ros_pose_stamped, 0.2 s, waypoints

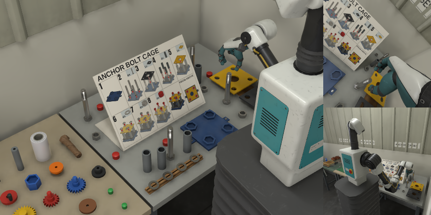R 540 -265 198, 6 1 -100, 96 27 6, 46, tips 15 16 124, 24 75 125, 6 78 125, -10 40 66, -22 39 60. Base. Camera -537 709 1237, 64 -39 -66, -54 -84 -2
pose: {position: {x: 0.5404, y: -0.2646, z: 0.1983}, orientation: {x: 0.602, y: 0.798, z: 0.022, w: 0.020}}
gripper: {position: 0.0458}
thumb: {thumb_x: 0.0152, thumb_y: 0.0157, thumb_z: 0.1244}
index: {index_x: 0.0238, index_y: 0.0752, index_z: 0.1254}
middle: {middle_x: 0.0058, middle_y: 0.0778, middle_z: 0.1254}
ring: {ring_x: -0.0104, ring_y: 0.0398, ring_z: 0.0656}
little: {little_x: -0.0217, little_y: 0.0393, little_z: 0.0600}
base: {forward: 0.0000, left: 0.0000, turn_left: 0.000}

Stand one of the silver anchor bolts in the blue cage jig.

pose: {position: {x: 0.5407, y: -0.2678, z: 0.1785}, orientation: {x: 0.576, y: 0.816, z: 0.033, w: 0.025}}
gripper: {position: 0.0426}
thumb: {thumb_x: 0.0152, thumb_y: 0.0169, thumb_z: 0.1244}
index: {index_x: 0.0238, index_y: 0.0746, index_z: 0.1254}
middle: {middle_x: 0.0063, middle_y: 0.0762, middle_z: 0.1254}
ring: {ring_x: -0.0104, ring_y: 0.0403, ring_z: 0.0660}
little: {little_x: -0.0214, little_y: 0.0393, little_z: 0.0598}
